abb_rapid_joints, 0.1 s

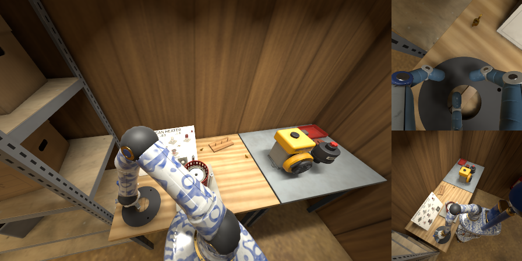R joints -25 46 17 122 56 -24 75, 455 283 61, 44 15 -89, -11 -97 -22, 46, tips 0 -31 133, 27 16 132, -27 15 132. Torso joints 590. Base. Camera 13 110 842, 65 -36 -67, -49 -87 0
MoveAbsJ [-25.3,45.6,17.4,121.6,56.0,-23.6,75.5], vmax, fine, tool0;
g_MoveTo 46.0;
Set_thumb [0.0,-31.1,132.8];
Set_index [26.7,15.7,132.4];
Set_middle [-26.8,15.4,132.5];
Set_torso [590.4];
Set_base [0.0,0.0,0.0];

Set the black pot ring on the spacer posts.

MoveAbsJ [-24.0,49.4,18.8,121.0,52.3,-26.7,78.7], vmax, fine, tool0;
g_MoveTo 45.8;
Set_thumb [0.0,-31.8,133.6];
Set_index [26.8,15.1,133.1];
Set_middle [-27.0,15.2,133.2];
Set_base [0.0,0.1,0.0];
